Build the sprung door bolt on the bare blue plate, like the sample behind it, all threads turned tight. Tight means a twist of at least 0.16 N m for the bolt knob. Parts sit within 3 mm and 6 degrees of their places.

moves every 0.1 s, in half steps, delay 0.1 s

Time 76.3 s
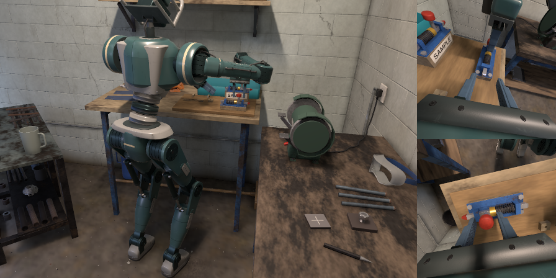C525 R546631679500600501401500512046e564580606 L512626683580559487484500401045e396590714

R500500500500476500500
R500500500500486500500
hold
hold
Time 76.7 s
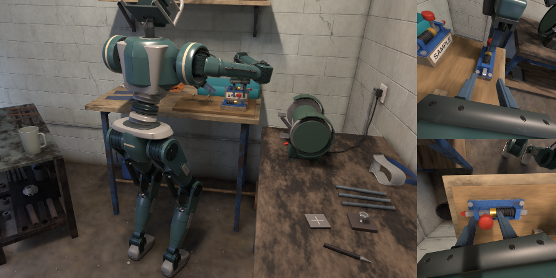C525 R546631679500600501400500497046e564579606 L512626683580559487484500401045e396590714

R502500501500500500493
R502500501499508502460
R502500501499546502460
R502500501500588500467e501494498
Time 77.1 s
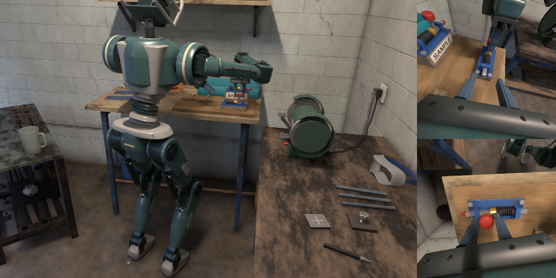C525 R547631680499600500401499511029e564580606 L512626683580559487484500401045e396590714

R500500500500608500500
R501500498499608502500
R501500498499610502500
R502500501499610502500
